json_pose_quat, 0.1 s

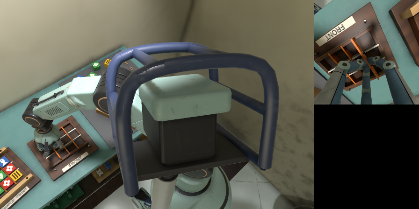R 403 345 54, -6 4 -100, 85 53 -3, 0, tips 0 -7 145, 9 5 146, -5 2 145. Base. Camera -106 386 1132, 32 -41 -85, -64 -76 12
{"arm": {"position": [0.403, 0.345, 0.054], "rotation": [0.036, -0.483, -0.875, -0.005], "gripper": 0.000, "thumb": [0.000, -0.007, 0.145], "index": [0.009, 0.005, 0.146], "middle": [-0.005, 0.002, 0.145]}, "base": [0.000, 0.000, 0.000]}

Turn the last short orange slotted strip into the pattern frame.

{"arm": {"position": [0.403, 0.346, 0.052], "rotation": [0.026, -0.483, -0.875, -0.013], "gripper": 0.024, "thumb": [0.000, 0.014, 0.131], "index": [-0.019, -0.011, 0.123], "middle": [0.021, -0.012, 0.122]}}
